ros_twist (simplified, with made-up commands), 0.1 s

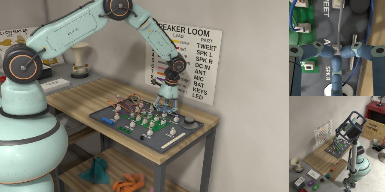R 520 -198 35, 1 20 -98, 88 -47 -9, 9, tips 0 -13 133, 11 8 133, -9 5 131. Base. Camera -412 -900 603, 69 61 -39, 67 -74 2

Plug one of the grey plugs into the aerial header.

twist: {linear: {x: 0.000, y: 0.001, z: -0.005}, angular: {x: 0.00, y: 0.00, z: 0.00}}
gripper: {position: 0.000}
thumb: {thumb_x: 0.000, thumb_y: 0.000, thumb_z: 0.000}
index: {index_x: 0.000, index_y: 0.000, index_z: 0.000}
middle: {middle_x: 0.000, middle_y: 0.000, middle_z: 0.000}
cmd_vel: {linear: {x: 0.000, y: 0.000}, angular: {z: 0.00}}
